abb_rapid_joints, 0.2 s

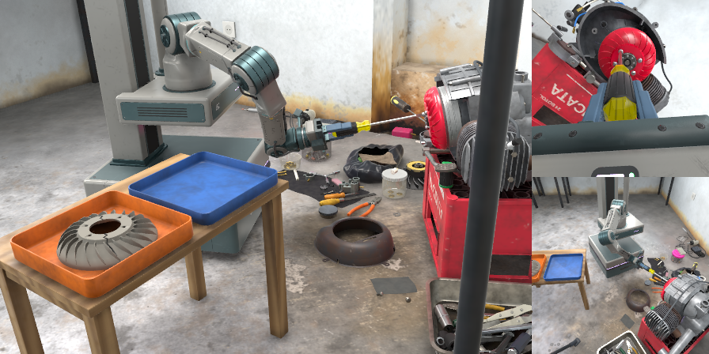R joints 43 92 27 120 -51 -100 -94, 553 -2 368, 97 13 18, -6 -63 78, 31. Torso joints 107. Base. Camera 746 -1589 952, -25 87 -42, 97 25 -6
MoveAbsJ [42.9,92.3,27.2,120.2,-51.3,-99.6,-94.4], vmax, fine, tool0;
g_MoveTo 30.8;
Set_torso [106.8];
Set_base [0.0,0.0,0.0];

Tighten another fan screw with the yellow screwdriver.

MoveAbsJ [43.1,92.2,27.4,120.2,-51.3,-99.7,-94.2], vmax, fine, tool0;
g_MoveTo 21.1;
